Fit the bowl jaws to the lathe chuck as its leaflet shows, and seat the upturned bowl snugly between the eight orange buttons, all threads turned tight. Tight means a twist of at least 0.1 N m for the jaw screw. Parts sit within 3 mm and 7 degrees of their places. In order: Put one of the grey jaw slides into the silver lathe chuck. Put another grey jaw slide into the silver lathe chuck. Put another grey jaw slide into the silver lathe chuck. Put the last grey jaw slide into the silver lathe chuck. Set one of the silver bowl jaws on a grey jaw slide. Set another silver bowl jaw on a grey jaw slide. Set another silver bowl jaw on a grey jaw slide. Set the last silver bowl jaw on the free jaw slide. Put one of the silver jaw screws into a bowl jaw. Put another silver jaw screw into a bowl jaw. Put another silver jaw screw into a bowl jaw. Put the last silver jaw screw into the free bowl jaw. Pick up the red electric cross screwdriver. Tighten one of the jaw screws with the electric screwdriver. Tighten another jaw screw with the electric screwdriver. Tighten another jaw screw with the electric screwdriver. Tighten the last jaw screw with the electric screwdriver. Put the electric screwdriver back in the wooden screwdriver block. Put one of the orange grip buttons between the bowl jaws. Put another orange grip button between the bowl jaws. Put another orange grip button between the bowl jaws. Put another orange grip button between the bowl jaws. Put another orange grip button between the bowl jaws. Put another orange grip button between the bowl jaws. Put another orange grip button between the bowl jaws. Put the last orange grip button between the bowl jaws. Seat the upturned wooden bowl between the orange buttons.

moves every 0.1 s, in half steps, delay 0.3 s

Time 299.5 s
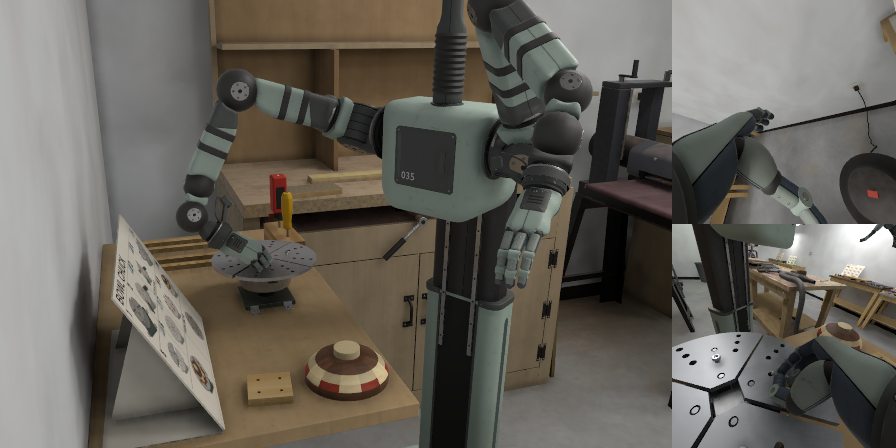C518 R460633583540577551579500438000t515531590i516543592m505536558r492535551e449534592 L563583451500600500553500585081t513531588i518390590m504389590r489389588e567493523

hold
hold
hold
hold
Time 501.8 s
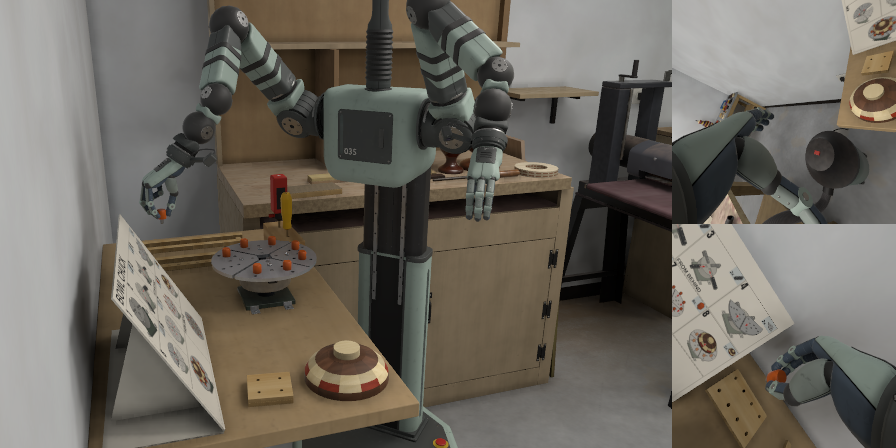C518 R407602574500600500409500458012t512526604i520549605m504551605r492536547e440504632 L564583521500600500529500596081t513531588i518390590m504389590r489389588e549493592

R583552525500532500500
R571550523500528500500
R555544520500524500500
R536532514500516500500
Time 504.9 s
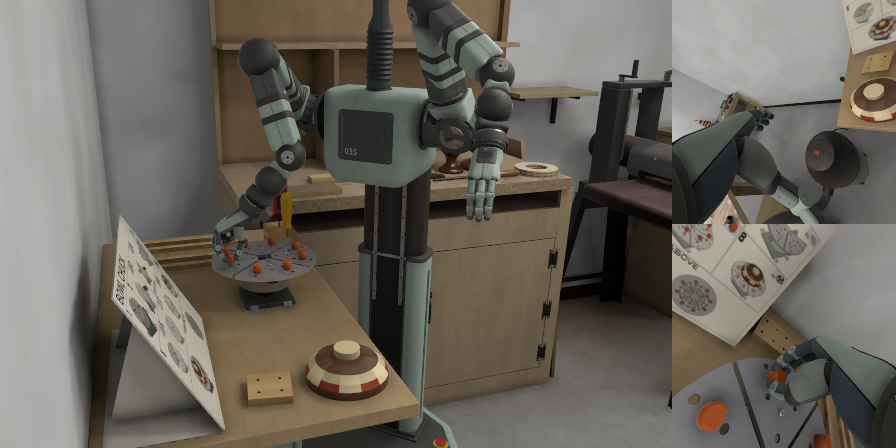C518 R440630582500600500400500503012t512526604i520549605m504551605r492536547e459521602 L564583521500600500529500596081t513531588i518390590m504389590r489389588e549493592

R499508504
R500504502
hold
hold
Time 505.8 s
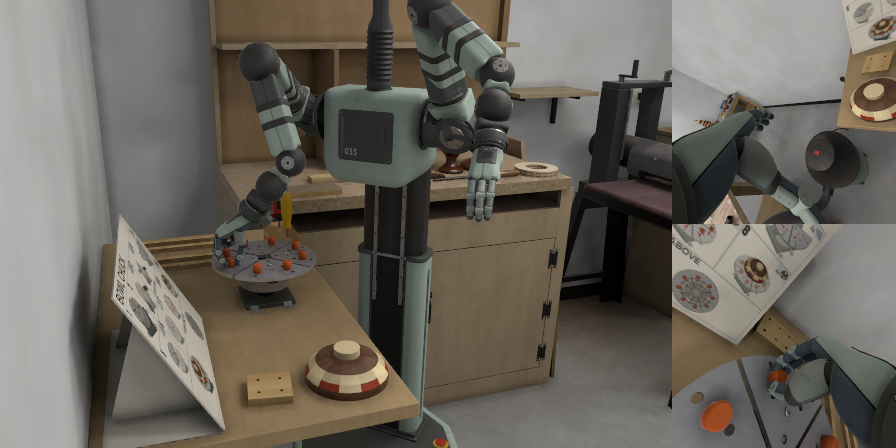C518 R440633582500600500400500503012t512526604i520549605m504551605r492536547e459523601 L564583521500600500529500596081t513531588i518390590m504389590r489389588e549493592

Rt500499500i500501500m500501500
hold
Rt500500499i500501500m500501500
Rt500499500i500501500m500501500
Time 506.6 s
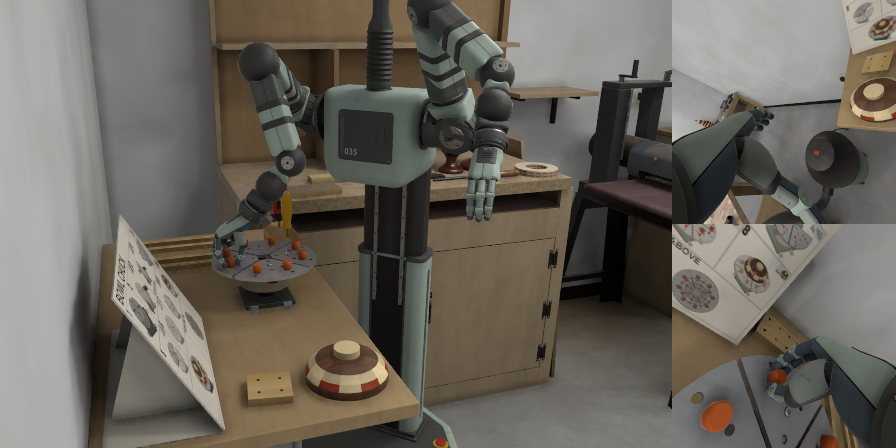C518 R440633582500600500400500503017t512523604i520552606m504554605r492536547e459523601 L564583521500600500529500596081t513531588i518390590m504389590r489389588e549493592

Rr500499505
R500500502
hold
hold
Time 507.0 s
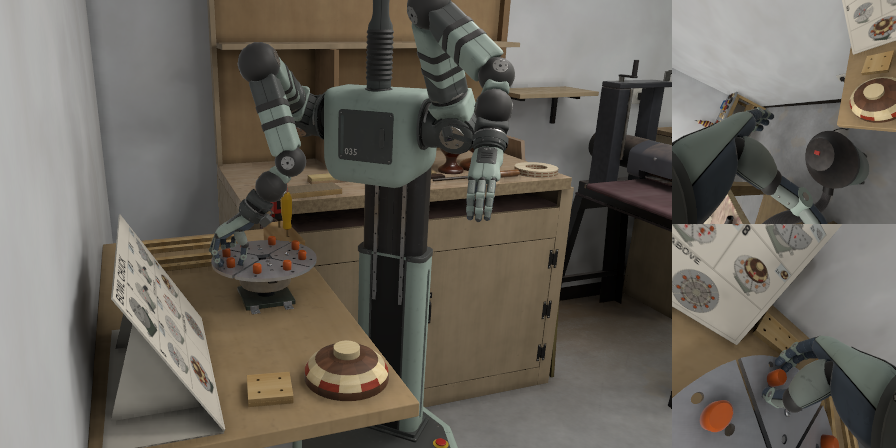C518 R440633582500600500400500503032t512517604i520561606m505562605r492533553e459523601 L564583521500600500529500596081t513531588i518390590m504389590r489389588e549493592

R499494504 L491506502500504500500
R499488504 L482516500500508500500
R500480502 L468528497500516500500
R500472502 L452540494500522500500
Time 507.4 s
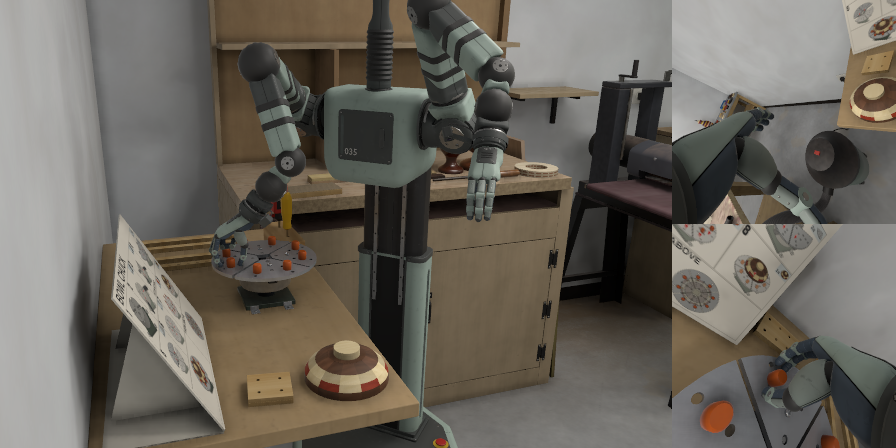C518 R440632583500600500400500503032t513517604i520561606m505561605r492534555e459523601 L563583521500600500530500595081t513531588i518390590m504389590r489389588e549493591

R491460504500494500500 L438554491500528500500
R480450506500488500500 L429564489498534500500
R465444511500480500500 L424568491498536500500
R454438517500470500500 L422570490500536500500
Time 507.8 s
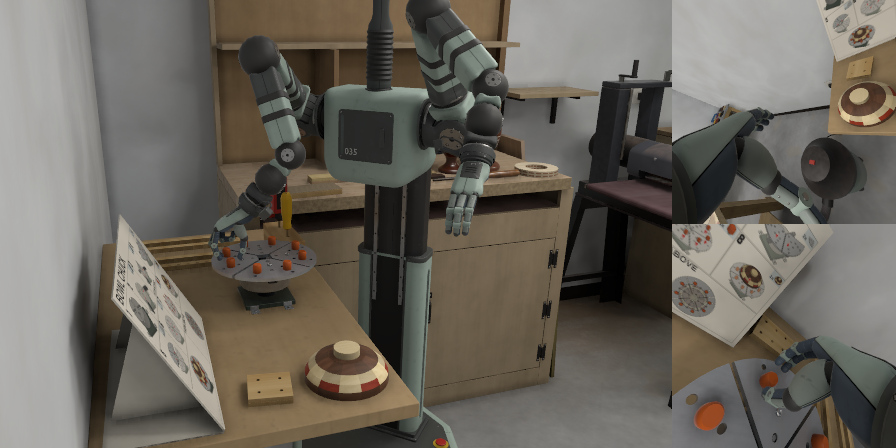C518 R439628583500600500400500502032t513517604i520561606m505561605r492534555e459520603 L555591520500600501542499591081t513531588i518390590m504389590r489389588e548496587

R442432523500462500500 L422568490500536500500
R435430528500458500500e432452613 L422568490500536500500
R438430532500456500500 L422570490500536502500
R444432533502456500500 L422570490498536502500
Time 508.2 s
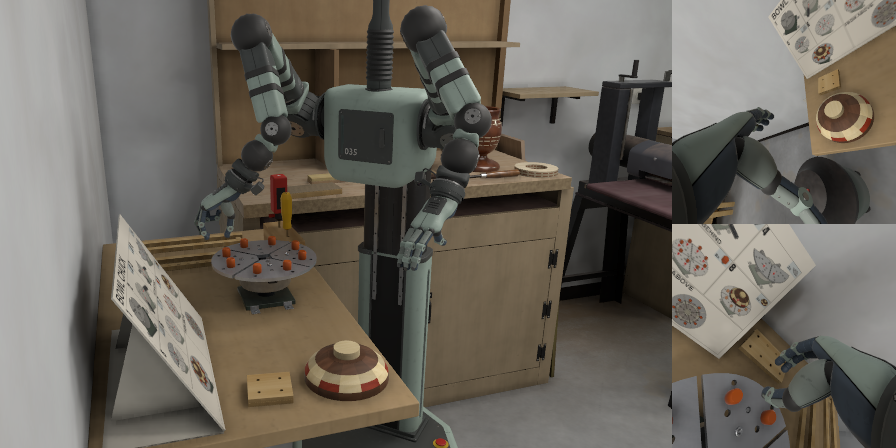C518 R431615585500600500401500483032t513517604i520561606m505561605r492534555e453509615 L538606517500600501566499575081t513531588i518390590m504389590r489389588e544504574

R450436533502458500500 L425568489498536500500
R459442530500462500500 L431564490500534500500e474572466
R473456523500472502500e468514596 L450546494500524502500
R487472516502480502500e456534566 L472526496500514502500
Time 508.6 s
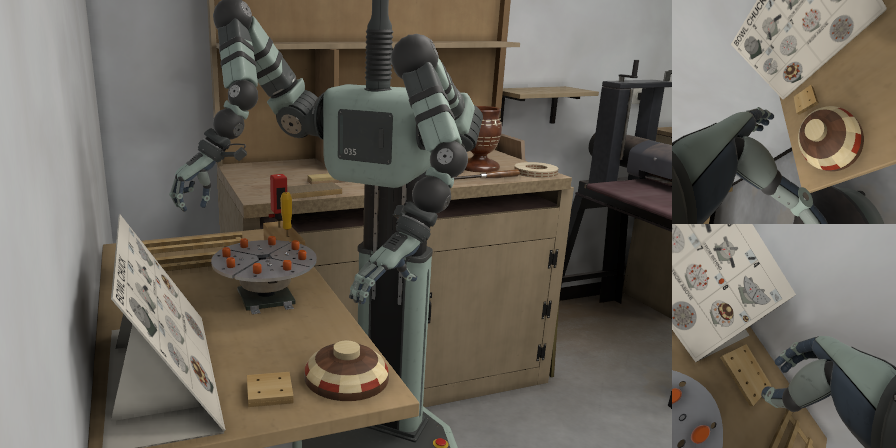C518 R417599591500600500412500452032t513517604i520561606m505561605r492534555e439499644 L520622514500600500584500554081t513531588i518390590m504389590r489389588e539518564

R494478511502484500500e419582565 L482516496500510502500
R489476514500486500500e416602562 L484516497498508500500
R482474517500486500500e443584548 L482516498498508500500
R484470519500482502500e457582540 L482516500500510500500
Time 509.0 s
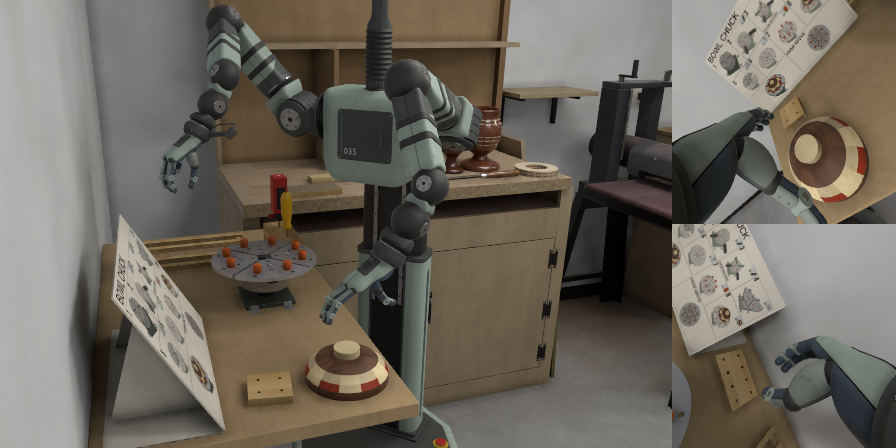C518 R412591596500600500425500434032t513517604i520561606m505561605r492534555e425509672 L510632512500600500592500538081t513531588i518390590m504389590r489389588e535530558

R485466523502480502500e462584537 L486516499500508500500
R488470520502484500500e477562524 L492508498500504502500
R495480513500488500500e489536512 L500502500
R501488506
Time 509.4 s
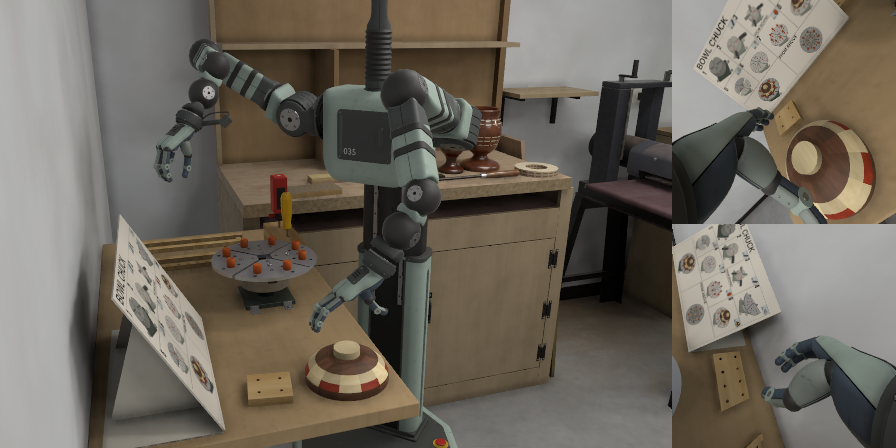C518 R408585599500600499433500426032t513517604i520561606m505561605r492534555e415524681 L505636512500600500594500533081t513531588i518390590m504389590r489389588e534534557

R502494502500498500500 L504498501500500500500
hold
hold
hold
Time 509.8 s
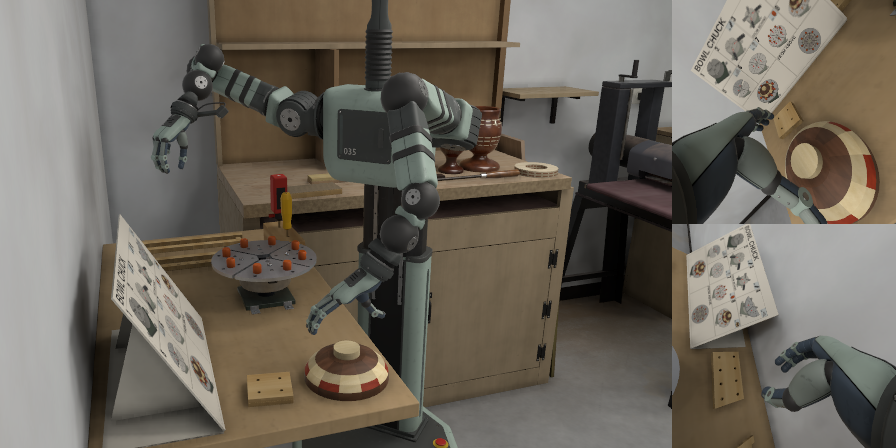C518 R406582602500600500439500421032t513517604i520561606m505561605r492534555e412534685 L505636512500600500595500532081t513531588i518390590m504389590r489389588e534535556

hold
R506498501
R508496500 L502498500
hold
R504498501
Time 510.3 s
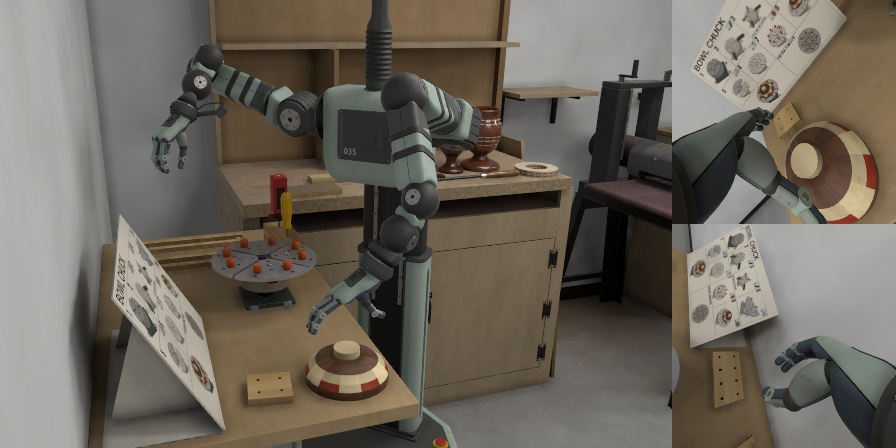C518 R406582602500600500439500421032t513517604i520561606m505561605r492534555e412534685 L505636512500600500595500532081t513531588i518390590m504389590r489389588e534535556

L504498501
hold
Lt500500501i500501501
Lt500496504i500505505m500503503r500501500
Lt502490509i500512510m500509508r500505504
Lt502485511i500518512m500513510r500509508
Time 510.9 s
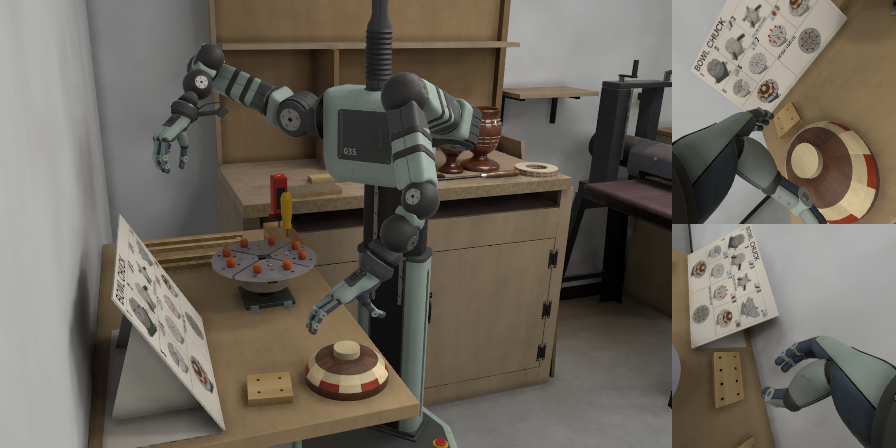C518 R407582602500600500439500421032t513517604i520561606m505561605r492534555e412534685 L505636512500600500595500532081t513531589i518390590m504389590r489389588e534535556

Lt501484511i500514509m500514511r500516512
Lt500488507i500511506m500511507r500513509
Lm500510505r500509505
Lt498497501r500506503
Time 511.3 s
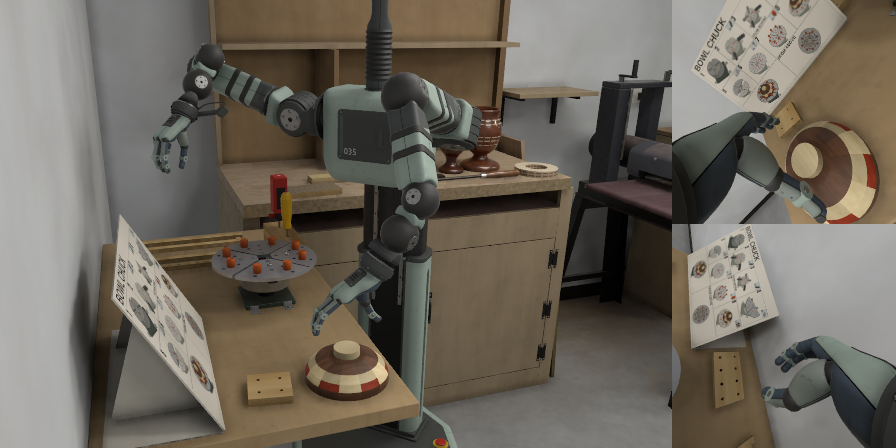C518 R407582601500600500439500421032t513517604i520561606m505561605r492534555e412534685 L505636512500600500595500532081t514518600i518405602m504401600r489398596e534535556

Lr500504502
L502502500t499498500i500501500r500505501
L502508500t500498501m500502500
L500516500t500496501i500502501m500503500r500503500
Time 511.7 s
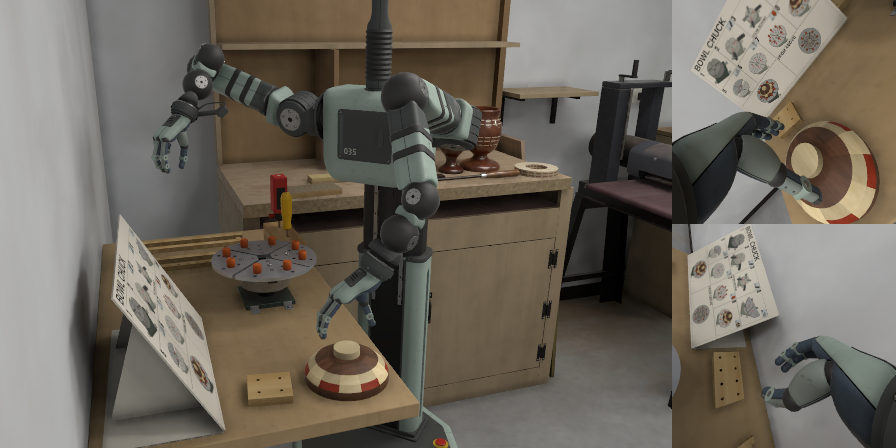C518 R407582601500600500439500421032t513517604i520561606m505561605r492534555e412534685 L505636512500600500595500532081t513511603i518411604m504410605r489408601e534535556

L500524500i500503501m500504500r500503500
L502528500t500496501i500505501m500502500r500503500
L502526500i500503501m499500500r500504500
L502524502t500492501i500503501m500502500
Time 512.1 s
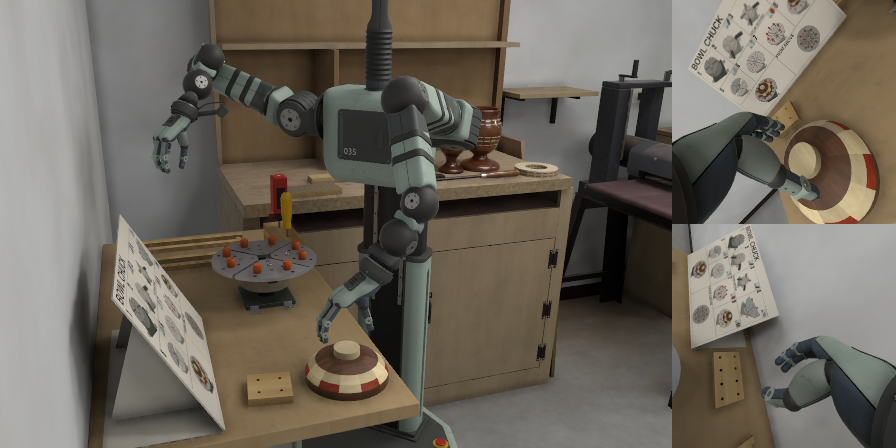C518 R407582602500600500439500421032t513517604i520561606m505561605r492534555e412534685 L504640511500600500595500532081t513507604i518413605m504413605r490413602e534538555

L502518502t500499500i500501500m500501500
L502512500t500498500i499500500
Lt500490501i500505501m500503500
Lt500502500i500500499m500502500
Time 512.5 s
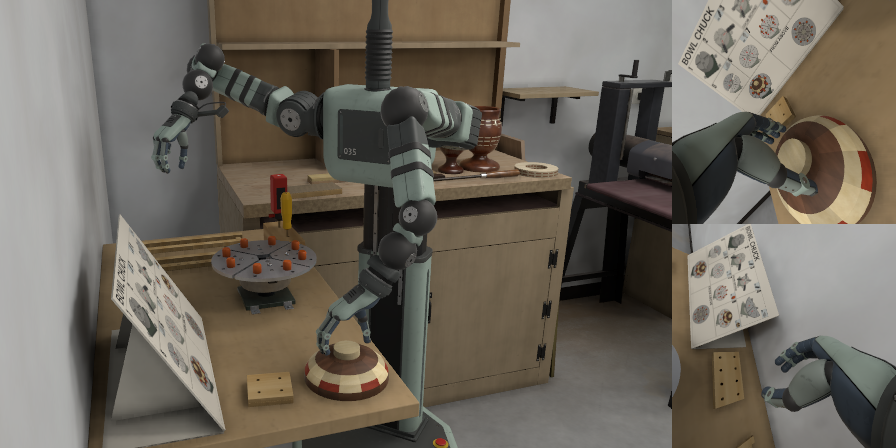C518 R407582601500600500439500421032t513517604i520561606m505561605r492534555e412534685 L504645511500600500595500532074t513502605i518417606m503415605r490416602e534541554

Lt500502499i500499499m500501500r500502500
Lt500501499i500499499m500503500r500505500
Lt500498499i500504500m500505500r500506500
Lt500496500i500505500r500506500
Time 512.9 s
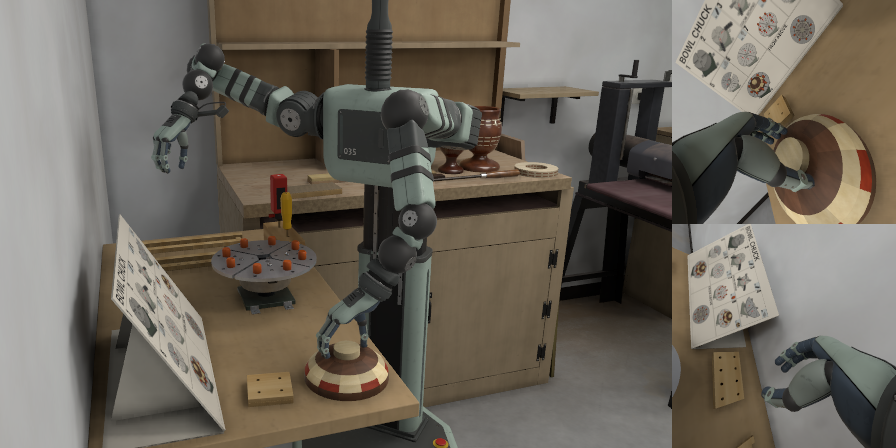C518 R407582601500600500439500421032t513517604i520561606m505561605r492534555e412534685 L504646511500600500595500532069t513500606i518420606m504417605r490417602e534543553

Lt500496500i500504500m500505500r500506500
Lt500495500i500504500m500505500r500506500
Li500504500m500505500r500505500
Lt500496500i500504500m500505500r500505500
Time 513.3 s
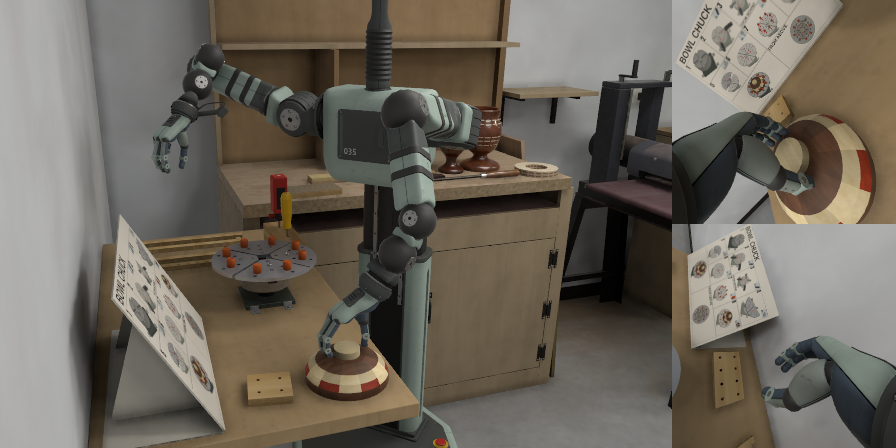C518 R407582601500600500439500421032t513517604i520561606m505561605r492534555e412534685 L504646511500600500595500532064t513498605i518422606m504421605r490423602e534543553

Lt500496500i500504500m500505500r500505500
Lt500496500i500504500m500505500r500505500
Lt500496500i500504500m500505500r500505500
Lt500496500i500504500m500505500r500505500
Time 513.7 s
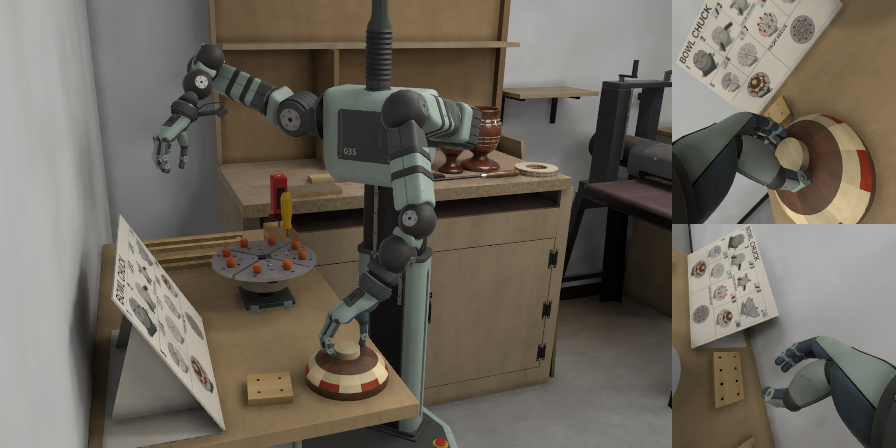C518 R407582601500600500439500421032t513517604i520561606m505561605r492534555e412534685 L504646511500600500595500532053t513493605i518427606m504428605r490431602e534543553

Lt500496500i500505500m499500500r500505500
Lt500501500i500505500r500505500
Li500505500r500499500
Lt500496500i500502500m500501500r500501500
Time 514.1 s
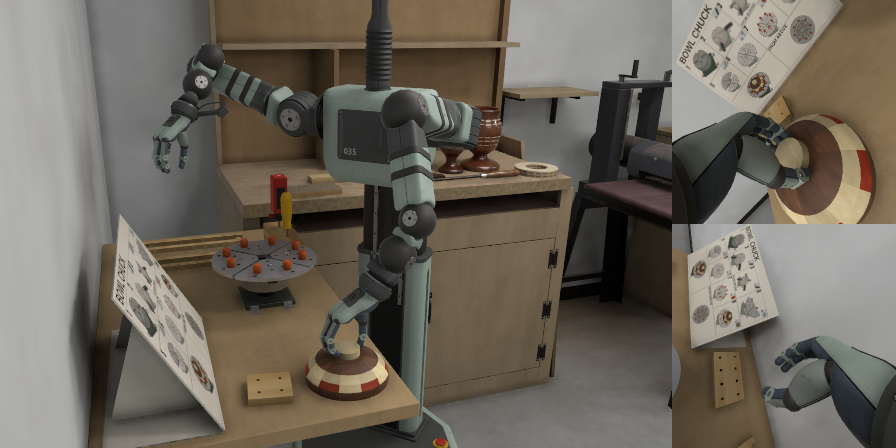C518 R407582601500600500439500421032t513517604i520561606m505561605r492534555e412534685 L504646511500600500595500532046t513490605i517432606m504432605r490436602e534543553

Lt500484498i500505499m501504499r500501500
Lt501475496i500511498m501507499r500503500
Lt502473494i500513497m500508498r500504499
Lt501473494i499515497m500510498
Li499515497
hold
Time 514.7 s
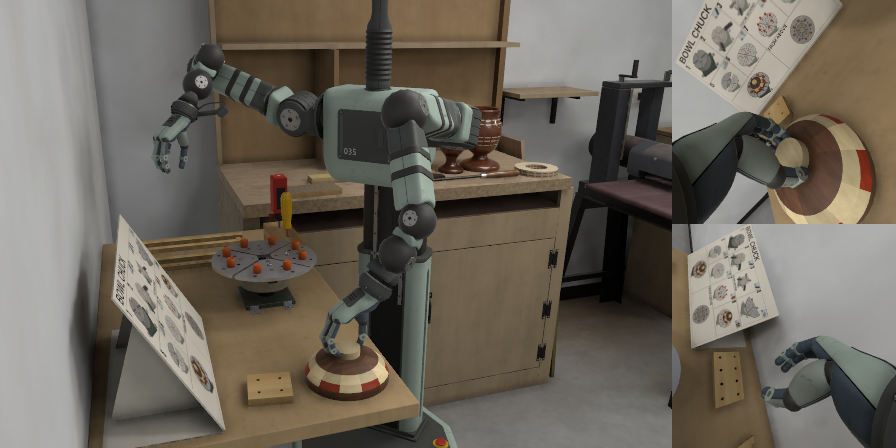C518 R407582601500600500439500421032t513517604i520561606m505561605r492534555e412534685 L504646511500600500595500532042t513488605i518435605m503432605r489437602e534543553

Lt501476495i499513498m501509499
Lt500481496i499510498m501507499r501503500
L502494502
L502490502
L502482502
L501474504500502500500
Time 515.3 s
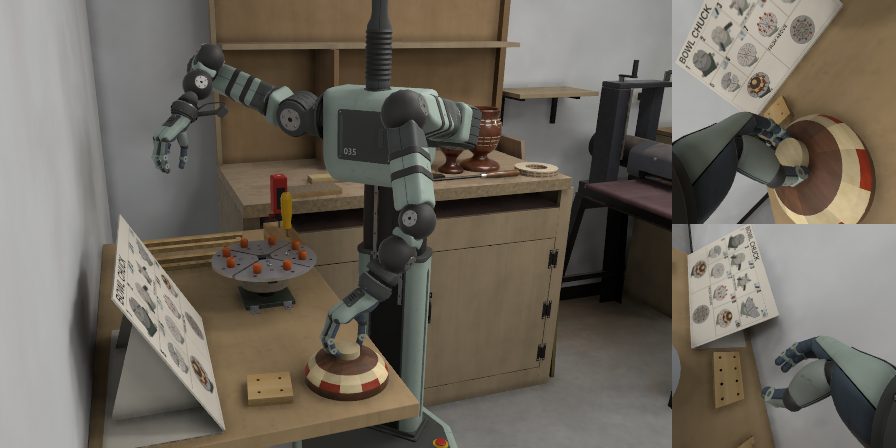C518 R407582601500600500439500421032t513517604i520561606m505561605r492534555e412534685 L504646511500600500595500532041t513488605i518436605m503433605r489437602e534543553

L493464513500504500500
L485458523500506500500t500478495i499511498r500504499
L474456536500508500500t501475494i499513497m500508498
L465456550500512500500t501473493i499514497m500509498r501505499e488458528
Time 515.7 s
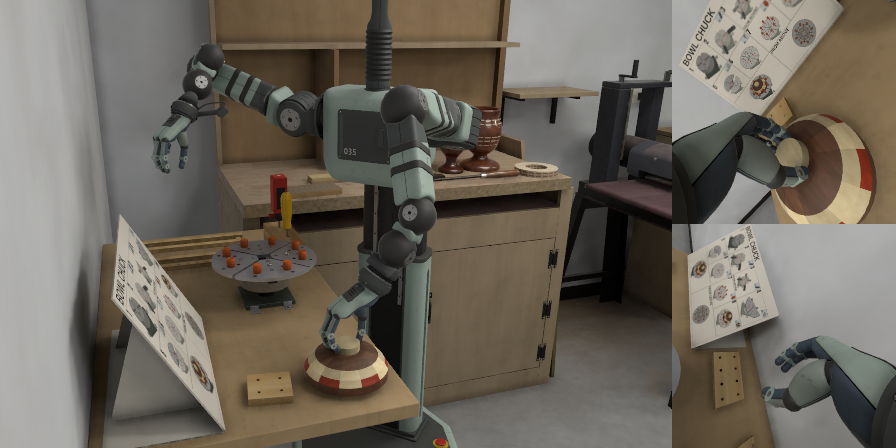C518 R407582601500600500439500421032t513517604i520561606m505561605r492534555e412534685 L504643512500600500595500531042t513488605i518436605m503433605r489437602e534540554

L459458561500516500500e503450523
L456458566500516500500e512448523
L455456568500516500500e509452526
L457456571500518500500e504456529
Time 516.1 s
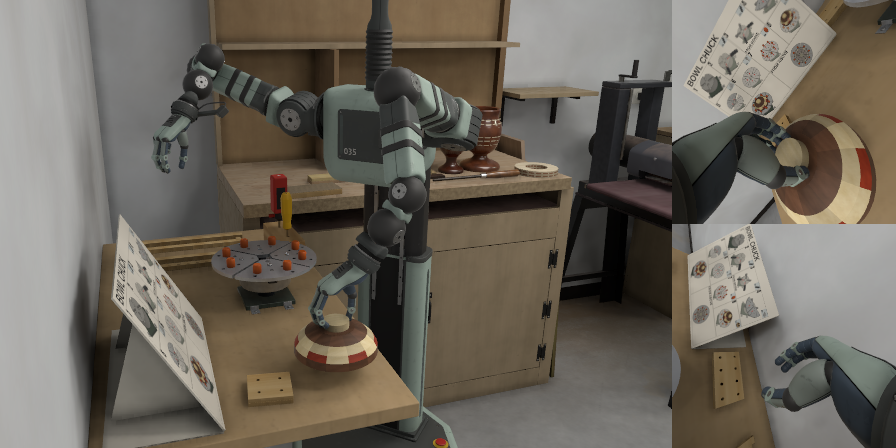C518 R407582602500600500439500421032t513517604i520561606m505561605r492534555e412534685 L496632521500600500597500523041t514488604i518436605m503433605r489438602e532528562

L456456573500518500500e509458526
L458458575502518500500e516462520
L460456575502518500500e511466525
L462456574500516500500e509468526
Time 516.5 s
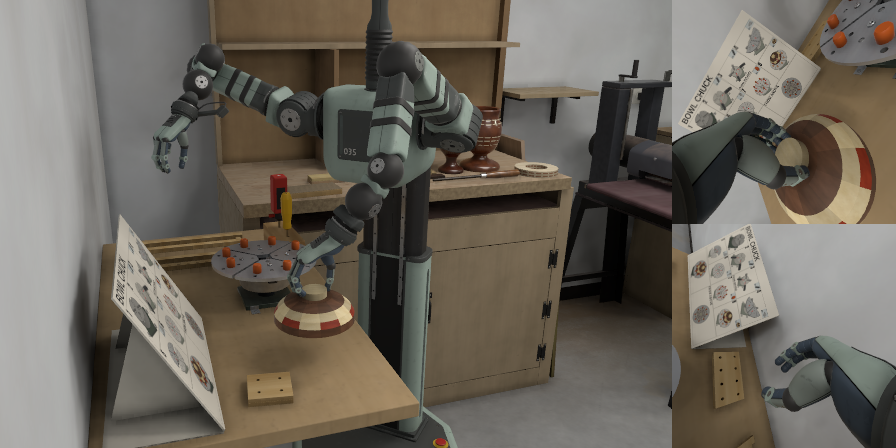C518 R407582601500600500439500421032t513517604i520561606m505561605r492534555e412533685 L487624534500600500599500512041t514488604i518436605m503433605r490438602e533520567

L462460576500516500500e502474529
L464466578500518500500e501480523
L465476583500520500500e498488520
L467484583500518502500t499474493m501509498e495494513
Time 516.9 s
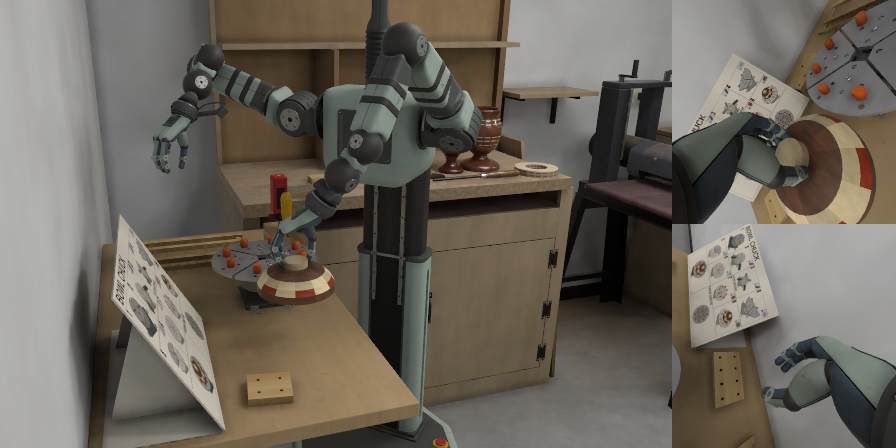C518 R407582601500600500439500421032t513517604i520561606m505561605r492534555e412533685 L477614553500600500600500497041t514488604i518436605m503433605r490438602e535510574

L468492587500518500500e493500507
L468494587500520500500e489506502
L472498588502520500500e486512499
L474500587502518502500e480512506
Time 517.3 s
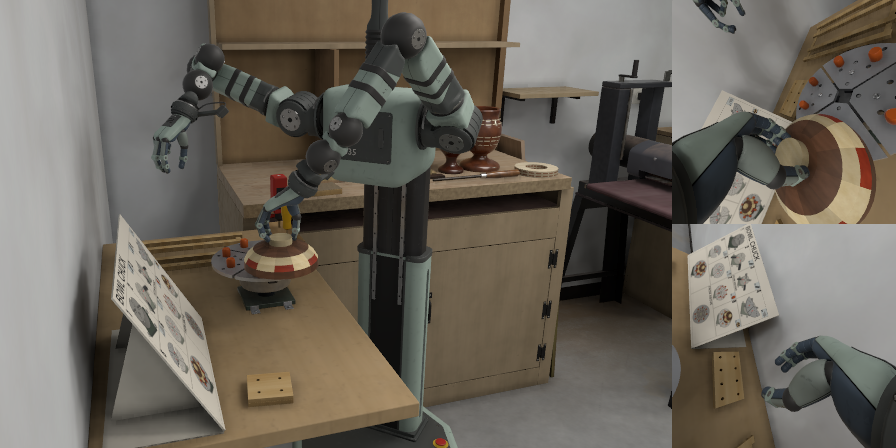C518 R407582602500600500439500421032t513517604i520561606m505561605r492534555e412533685 L468610571500600500599500483041t514488604i518436605m503433605r490438602e535508578

L478502575500516502500e479514502
L483506562500514500500e484520490
L489508543500510500500e486522487
L496508528500506500500e490518490
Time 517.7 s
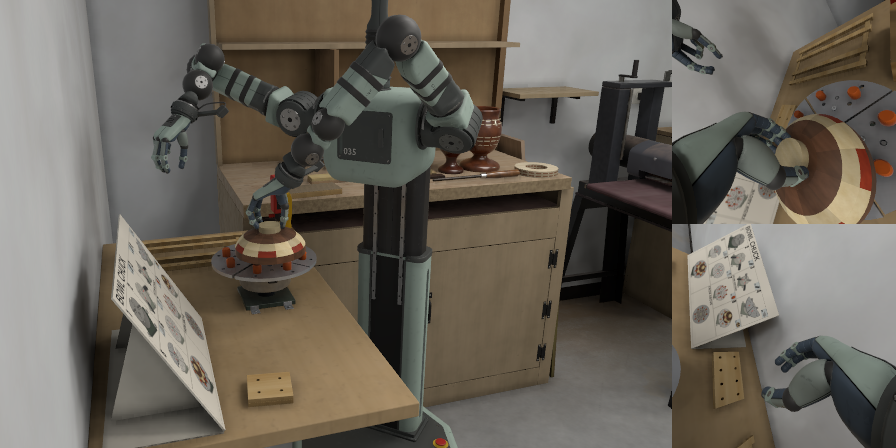C518 R407582601500600500439500421032t513517604i520561606m505561605r492534555e412533685 L462610588500600500596500471041t513488604i518436605m503433605r490437602e532509579

L499504514
L503502505
R504498503
hold
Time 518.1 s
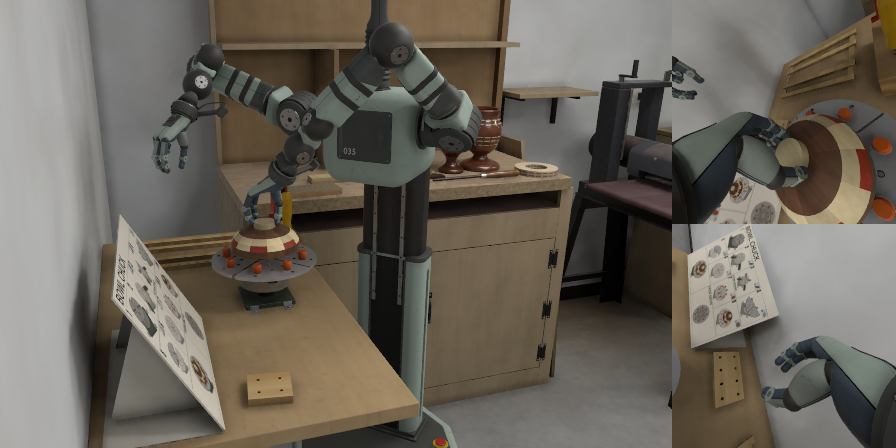C518 R407582601500600500439500421032t513517604i520561606m505561605r492534555e412533684 L459612599500600500593500463041t513488604i518436605m503433605r490437602e529513577

L502498500
hold
hold
hold
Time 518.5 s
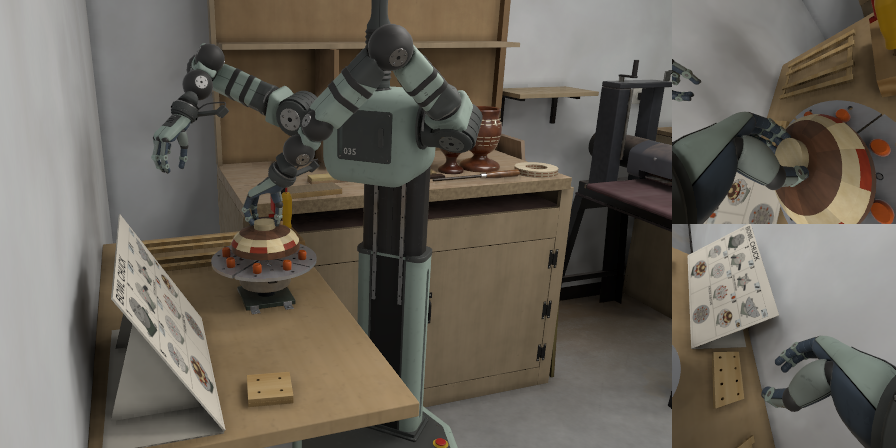C518 R407582602500600500439500421032t513517604i520561606m505561605r492534555e412533685 L459612599500600500593500463041t513488604i518436605m503433605r490437602e529513577

hold
L504498503
L501502506498500502500
L500504508
L500504508498500502500e495510495
L501506506e496514489
L502506502e497514487
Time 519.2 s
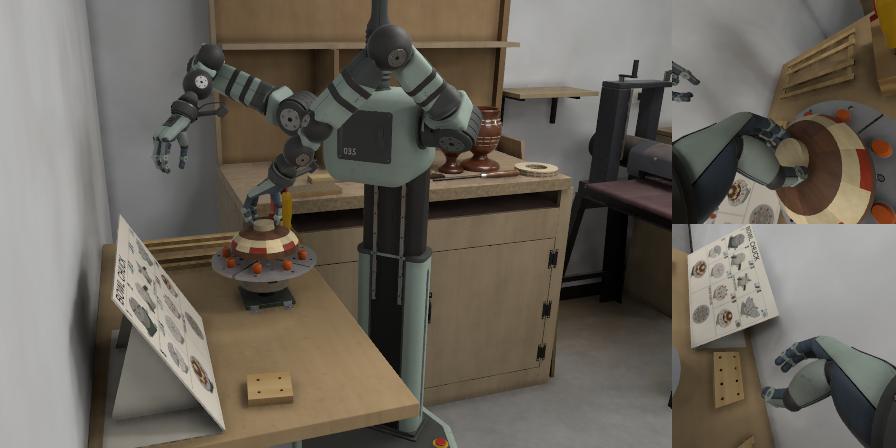C518 R407582602500600500439500421032t513517604i520561606m505561605r492534555e412533685 L458613600500600499593500463041t513488604i518436605m503433605r490437602e529513577

L504506501e496514489
L504508501e495512493
L504510501
L502508500
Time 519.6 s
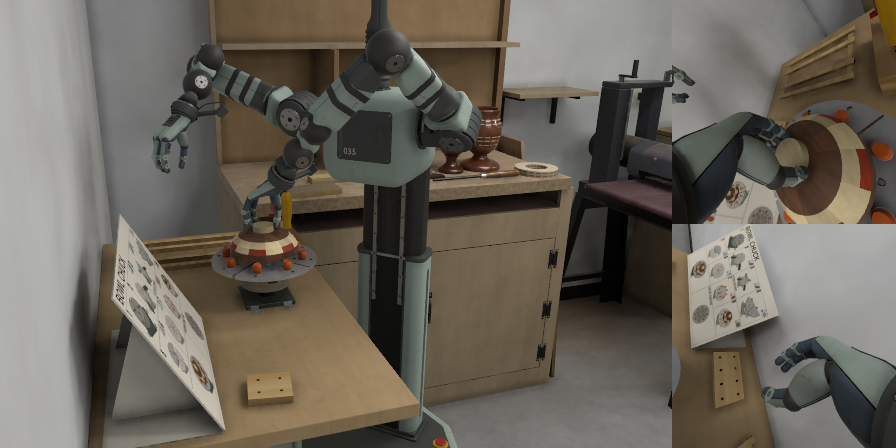C518 R407582602500600500439500421032t513517604i520561606m505561605r492534555e412533685 L458615600499600499593500463041t513488604i518436605m503433605r490437602e528516575

L502508500
L504508501
L504508503
L504508503e496514491
